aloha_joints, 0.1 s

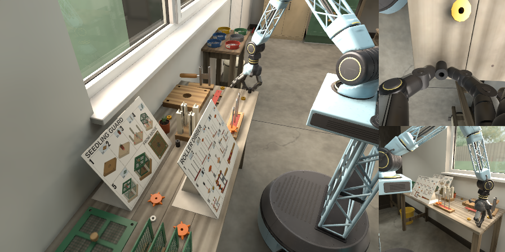R joints 35 50 6 108 -11 22 -33, 598 -315 38, 0 0 -100, 98 22 0, 17, tips 0 -22 176, 30 119 161, 0 18 177, -30 119 162. Torso joints 519. Camera 125 1133 877, 44 -66 -61, -84 -54 -3
[0.609, 0.875, 0.099, 1.886, -0.198, 0.388, -0.583, 0.11, 0.000, -0.022, 0.176, 0.030, 0.119, 0.161, 0.000, 0.018, 0.177, -0.030, 0.119, 0.162, 0.519]

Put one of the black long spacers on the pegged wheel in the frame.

[0.611, 0.859, 0.102, 1.891, -0.197, 0.398, -0.585, 0.02, 0.000, -0.012, 0.173, 0.030, 0.111, 0.167, 0.000, 0.006, 0.173, -0.030, 0.111, 0.168, 0.519]
